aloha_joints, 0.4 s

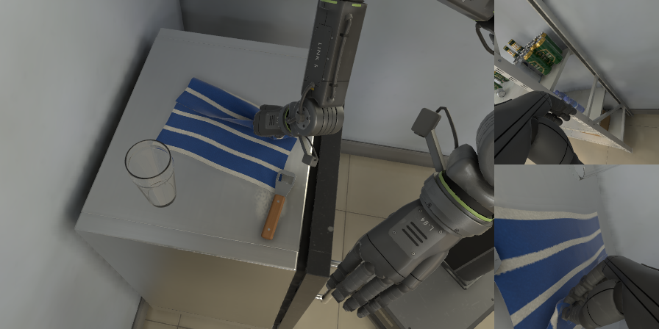R joints -51 136 9 115 64 -65 102, 418 -433 30, -38 -29 -88, 73 -67 -10, 0, tips 13 31 105, 18 43 105, 4 43 106, -10 38 103, -23 39 92. L joints 132 1 -115 75 -79 67 -109, 564 -73 320, 0 0 -100, -100 0 0, 81, tips 13 10 103, 18 -89 104, 3 -90 105, -11 -90 102, -24 -88 86. Torso joints 740. Camera 758 -43 775, -29 -41 -87, -83 56 1
[2.295, 0.016, -2.003, 1.317, -1.375, 1.178, -1.897, 1.00, 0.013, 0.010, 0.103, 0.018, -0.089, 0.104, 0.003, -0.090, 0.105, -0.011, -0.090, 0.102, -0.024, -0.088, 0.086, -0.888, 2.372, 0.154, 2.002, 1.119, -1.128, 1.772, 0.00, 0.013, 0.031, 0.105, 0.018, 0.043, 0.105, 0.004, 0.043, 0.106, -0.010, 0.038, 0.103, -0.023, 0.039, 0.092, 0.740]

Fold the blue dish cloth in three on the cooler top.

[2.295, 0.017, -2.003, 1.317, -1.375, 1.178, -1.897, 1.00, 0.013, 0.010, 0.103, 0.018, -0.089, 0.104, 0.003, -0.090, 0.105, -0.011, -0.090, 0.102, -0.024, -0.088, 0.086, -0.838, 2.325, 0.095, 2.050, 1.067, -1.127, 1.780, 0.00, 0.013, 0.040, 0.102, 0.018, 0.037, 0.104, 0.004, 0.040, 0.104, -0.010, 0.038, 0.103, -0.023, 0.040, 0.092, 0.740]
